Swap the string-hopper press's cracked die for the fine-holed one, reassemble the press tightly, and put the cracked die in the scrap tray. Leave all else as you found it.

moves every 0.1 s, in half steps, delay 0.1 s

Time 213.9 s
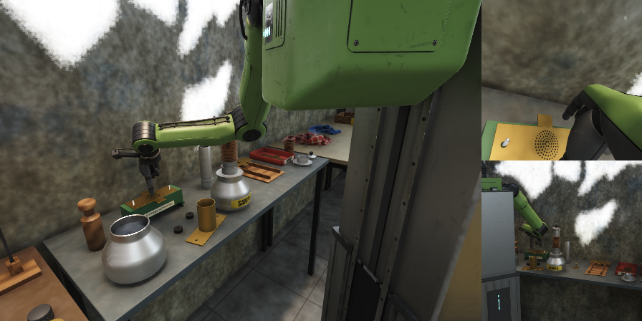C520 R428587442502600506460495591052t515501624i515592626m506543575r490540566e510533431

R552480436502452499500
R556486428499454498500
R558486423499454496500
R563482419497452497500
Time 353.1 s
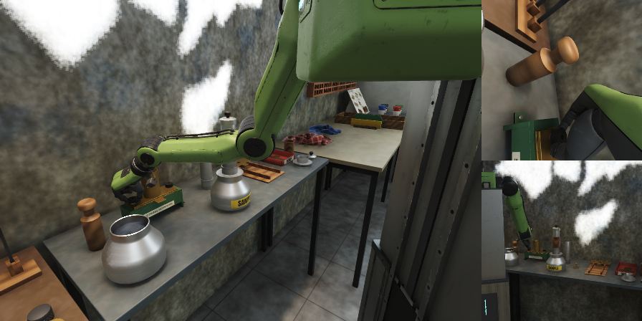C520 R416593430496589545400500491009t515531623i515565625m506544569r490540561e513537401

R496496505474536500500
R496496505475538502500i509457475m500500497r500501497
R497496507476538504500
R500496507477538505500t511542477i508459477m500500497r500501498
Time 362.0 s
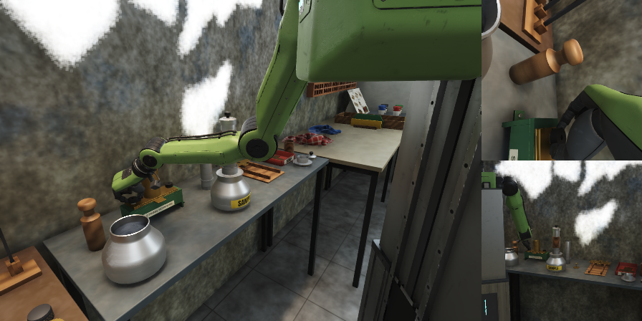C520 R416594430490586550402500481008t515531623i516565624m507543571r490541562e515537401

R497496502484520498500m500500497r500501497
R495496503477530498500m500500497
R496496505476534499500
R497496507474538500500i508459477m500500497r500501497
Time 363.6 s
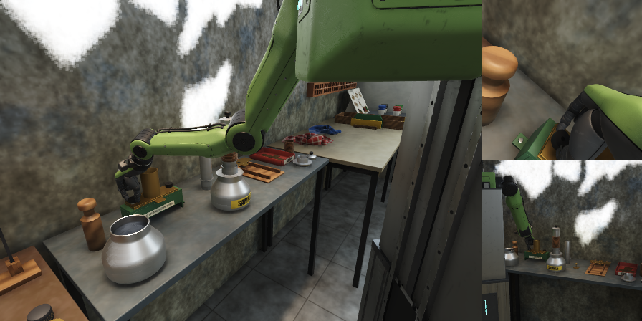C520 R415593430501600503414500551009t506530623i518562624m507545563r490543556e508534403

Rt507512498i500490497
Rt498500500i499500500
Rt499498500i499502500
Rt499498499i499503500
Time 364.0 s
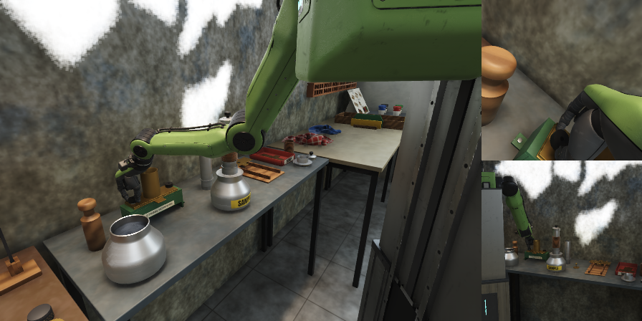C520 R415593431501600503414500551011t506528624i519563625m507545563r490543556e508534403

Rt500497499i500503500
Rt504491500i499509500m500499505r500498504
Rt507493501i498511500m500498507r500499505
Rt507496501i497507500m500499509r500499505
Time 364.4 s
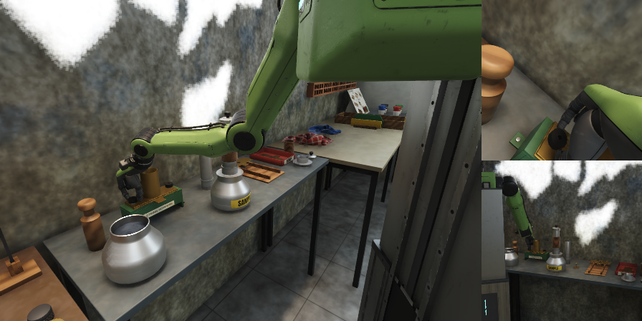C520 R416593431502600503414500552021t508522623i518571625m507544565r490542558e508534404

R498500497t505500501i498500500r500499505
R499500498500498500500m499501504r500499505
R501500497505490497500r500499504
R499500496513478494500t501500500
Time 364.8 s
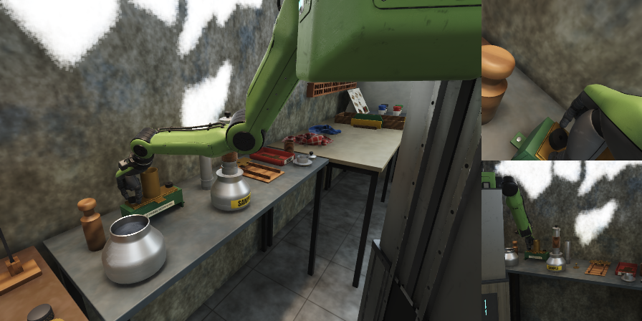C520 R415593431502600504414500551024t514520624i515574625m507543573r490541564e507534403

R499500496518470491500m500500501
R499500496521464491500
R499502496522462493500
R501502494523462495500
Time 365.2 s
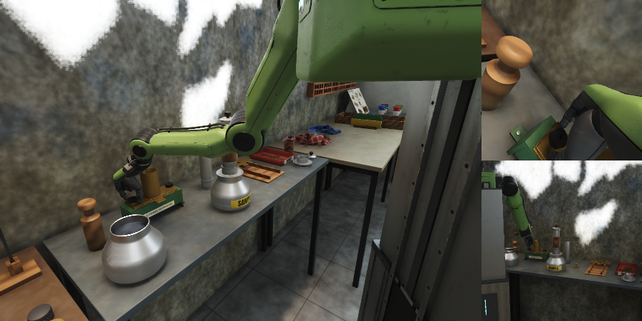C520 R415593431506598518405500530024t515520624i515574625m506544574r490541566e508534402

R501500494524462496500
R501500494525462498500
R501502494525464498500
R504504495526464500500
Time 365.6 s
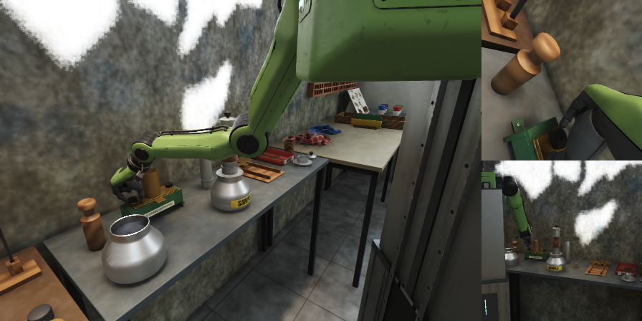C520 R415593430502594534400500506024t515520624i515574625m506544574r490541566e510535402

R502502496523468502500
R504502495521474503500t500503500i499498500
R501500497511484502500t501511500i500489500
Rt500511500i500489500
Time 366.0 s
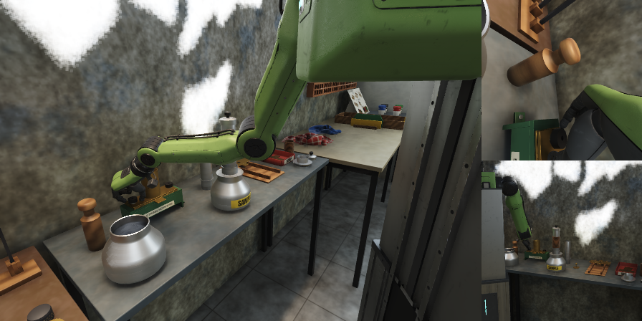C520 R416593430492587549401500483023t515521624i515574625m506544574r490541566e514537401

R499500498500500500500t500504500i500494500
Rt501510497i502489497m500500499r500500499
Rt503529488i505473488m500500497r500500497
Rt506543477i508459476
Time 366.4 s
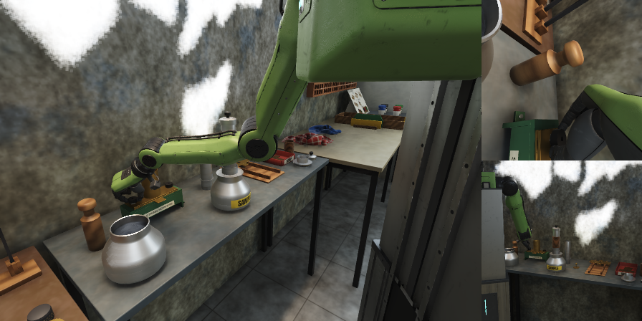C520 R416593430490586551402500481011t515529624i516565625m506544573r490541565e514537401

Rt505543476i506458475m500500497r500500497
Rt504543476m500500497r500500497
R499498498492510498500t505542477i507457475m500500497
R496498501484520498500i508457474m500500497r500501497
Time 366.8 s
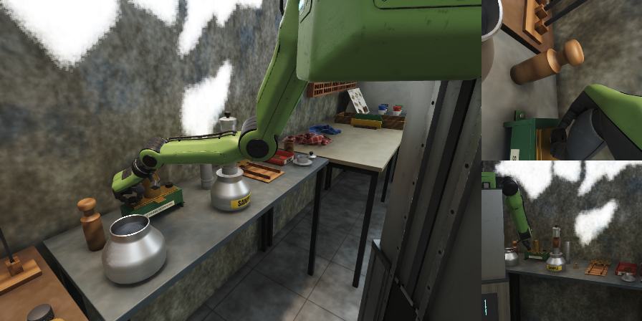C520 R416594430492587549401500484008t515532623i516566625m506544569r490541561e514537401

R495496503477528498500m500500497r500501497
R495496503476534499500t507540478i508458476m500500497
R496496505474536500500i508459477m500500497r500501498
R497496507475538502500
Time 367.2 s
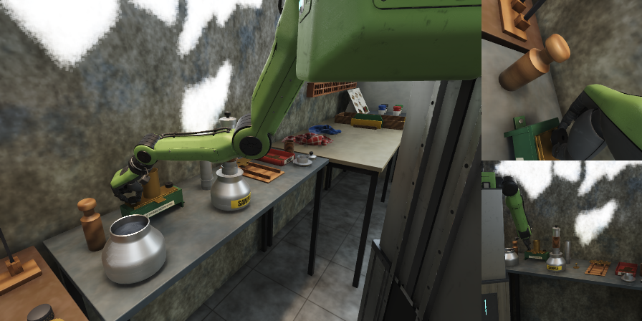C520 R416594430501593536400500503008t512531623i516564624m506544565r490542558e511536401

R498496508476538504500t511540479i507460479m500501498r500501498
R498494508476538504500
R499494510477538505500
R501496509478538507500t516540479i506462480
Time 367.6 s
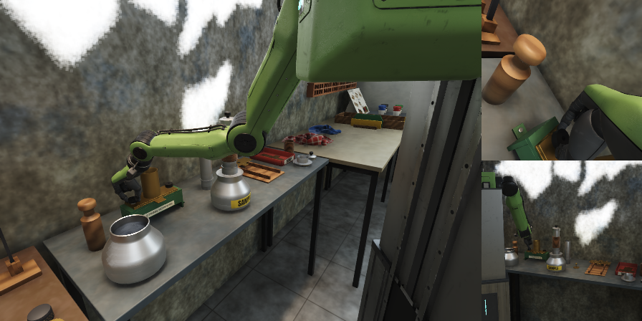C520 R415594430505598518404500529008t507531623i517563624m506545563r490543556e508534402

R504496509481536508500t518540480i505465482
R504496509483530506500t520539480i505466482
R505496508491518504500i504467483
Rt523538481i504468484
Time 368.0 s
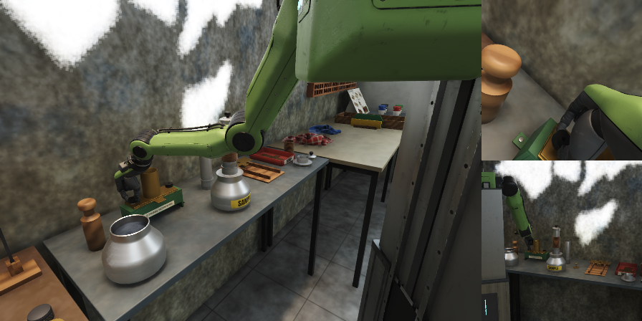C520 R415594430502600504413500550007t504531622i518561624m506545563r490543556e507534403

hold
Rt524537481i504469484
Rt519531488i502473488
Rt509512498i500490497
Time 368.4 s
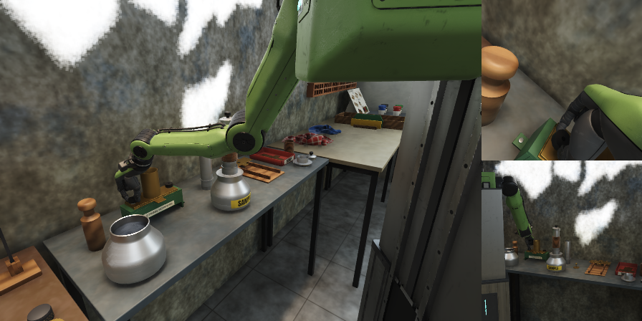C520 R415594430501600503414499551008t504531622i518562624m506545563r490543556e508534403

Rt499500500i501500500
Rt500498500i500502500
Rt500498499i500503500
Rt501497499i500503500
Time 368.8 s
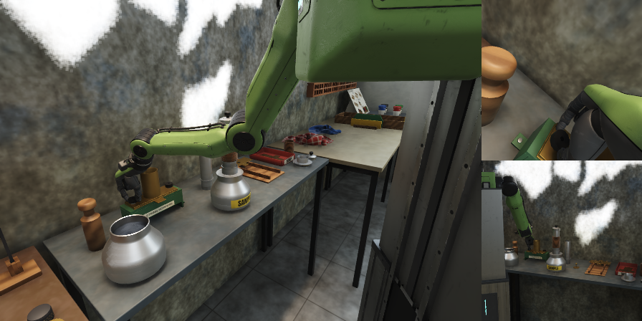C520 R415593431501600503414500551012t504528623i519565625m506545563r490543556e508534403

Rt505490501i499509501m500499504r500498504
Rt508492502i498511501m500500506r500499505
Rt508495502i497509500m500500506r500499505
R499500498i497501500m500500506r500499506
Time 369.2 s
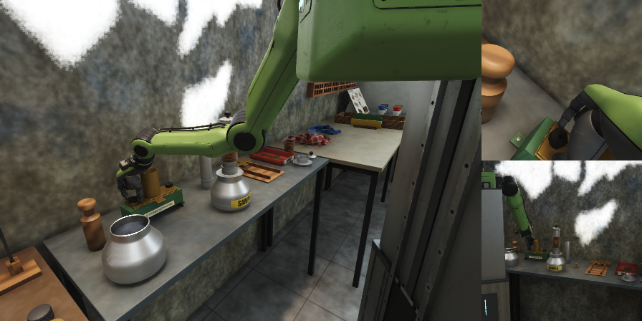C520 R416593431502600504414500551025t511520624i517576626m506544569r490541560e508534404

Rt503500501i498497500m500499505r500499505
Rt502500500r500499504
Rm500500502
hold
hold
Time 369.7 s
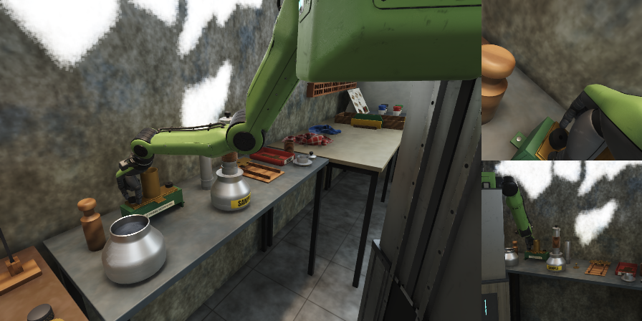C520 R416593431502600504414500551024t514520624i515574626m506544574r490540566e508534403

R503492501t501498500i500502500
R503482501500502500500
R501468502
R499452503502502499500
R503424508504504499500
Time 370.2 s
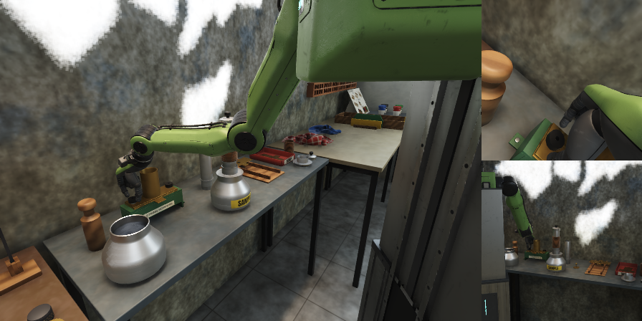C520 R416590431502600504415500552026t515518624i515575626m506544574r490540566e508534404

R509404518506508498500
R527408537509510496500
R546426559513512491500
R561454575517512489500
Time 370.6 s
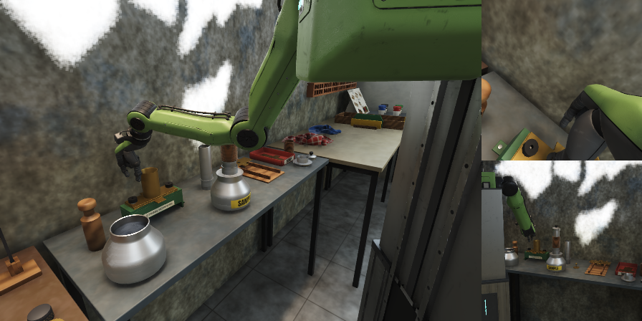C520 R418572435503600508417498556027t515518624i515576626m506544574r490540566e510532409

R565482584518510488500
R561520582517504489500
R550548570513500491500
R534564545507496493500
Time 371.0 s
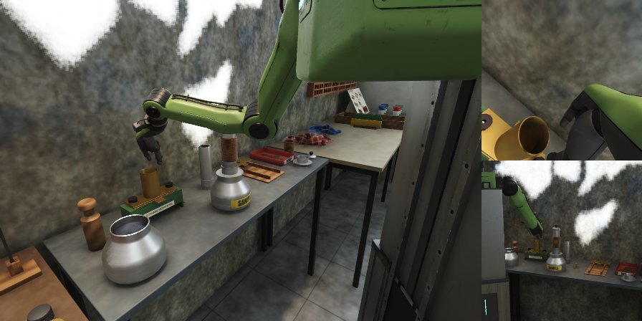C520 R431568452512597520421497561027t515518624i515576626m506544574r490540566e518529420

R519566521502494496500
R508554505499494498500
R504538499499496498500
R503518501
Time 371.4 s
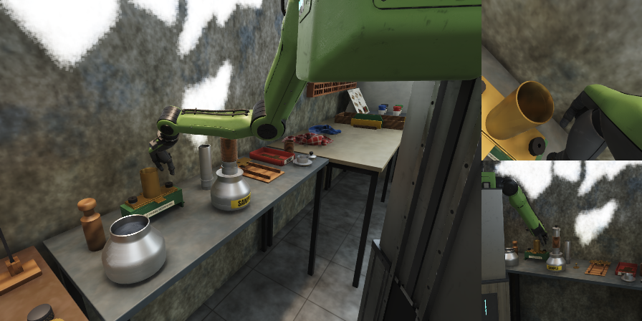C520 R436581458514596522419499558027t515518624i515576626m506544574r490540566e522530420

hold
R500500500
hold
R499502498
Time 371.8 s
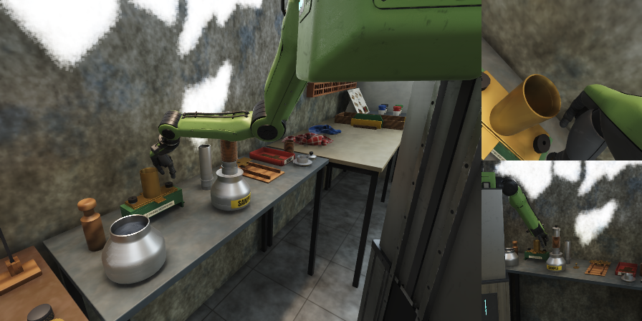C520 R437583458515596522418499558027t515518624i515576626m506544574r490540566e522530420

R499510498500498500500
R501522497
R501530497498496501500
R502534499
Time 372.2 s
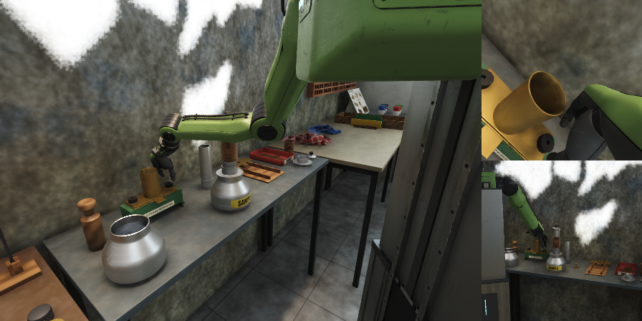C520 R437586458514597522418500557027t515518624i515576626m506544574r490540566e522531419

R500530500498498501500
R500522500498500501500
R500514500
R500510500498500501500t500504500i500495500
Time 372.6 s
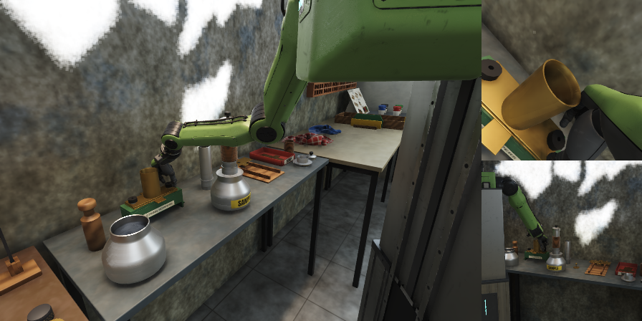C520 R437592458514597521417500556027t515518624i515576626m506544574r490540566e522531418

Rt500512500i500487500
R500502500t500512500i500487500
Rt500511500i500493500
Rt500500499i500497499
